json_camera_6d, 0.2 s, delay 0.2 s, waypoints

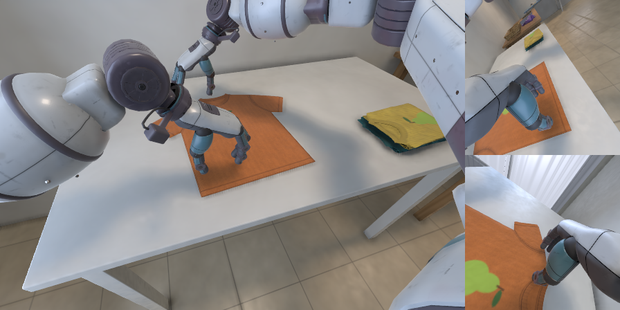R -125 -220 704, 1 70 71, -95 22 -21, 65, tips 22 15 153, 30 100 155, 6 101 154. L -27 15 474, 0 69 72, -90 31 -30, 66, tips 22 -15 153, 30 -101 155, 6 -102 154. Base. Head -30 46. Camera 1224, 0 -70 -72
{"right": {"position": [-0.125, -0.220, 0.704], "rotation": [0.299, 0.679, -0.670, -0.954, 0.218, -0.205], "gripper": 0.065, "thumb": [0.022, 0.015, 0.153], "index": [0.030, 0.100, 0.155], "middle": [0.006, 0.101, 0.154]}, "left": {"position": [-0.027, 0.015, 0.474], "rotation": [0.426, 0.654, -0.625, -0.905, 0.306, -0.296], "gripper": 0.066, "thumb": [0.022, -0.015, 0.153], "index": [0.030, -0.101, 0.155], "middle": [0.006, -0.102, 0.154]}, "base": [0.000, 0.000, 0.000], "head": [-0.526, 0.801]}

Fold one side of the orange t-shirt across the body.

{"right": {"position": [-0.142, -0.216, 0.714], "rotation": [0.355, 0.665, -0.657, -0.935, 0.256, -0.245], "gripper": 0.064, "thumb": [0.022, 0.016, 0.153], "index": [0.030, 0.100, 0.155], "middle": [0.006, 0.101, 0.155]}, "left": {"position": [-0.012, 0.023, 0.475], "rotation": [0.357, 0.675, -0.645, -0.934, 0.256, -0.249], "gripper": 0.063, "thumb": [0.022, -0.016, 0.153], "index": [0.030, -0.099, 0.155], "middle": [0.006, -0.100, 0.154]}, "base": [0.000, 0.000, 0.000], "head": [-0.526, 0.801]}
